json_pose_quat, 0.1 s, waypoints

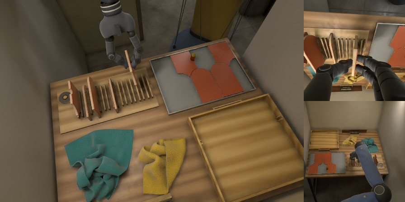R 868 -47 149, 21 32 -92, -73 68 7, 3, tips 0 -14 176, 15 12 178, -15 12 178. Base. Camera 1184 265 711, -36 -25 -90, -52 85 -3
{"arm": {"position": [0.868, -0.047, 0.149], "rotation": [0.165, -0.387, 0.901, 0.108], "gripper": 0.003, "thumb": [0.000, -0.014, 0.176], "index": [0.015, 0.012, 0.178], "middle": [-0.015, 0.012, 0.178]}, "base": [0.000, 0.000, 0.000]}

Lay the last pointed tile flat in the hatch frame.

{"arm": {"position": [0.764, 0.014, 0.139], "rotation": [0.115, -0.368, 0.899, 0.207], "gripper": 0.000, "thumb": [0.000, 0.004, 0.168], "index": [0.015, -0.003, 0.172], "middle": [-0.015, -0.002, 0.171]}, "base": [0.000, 0.000, 0.001]}
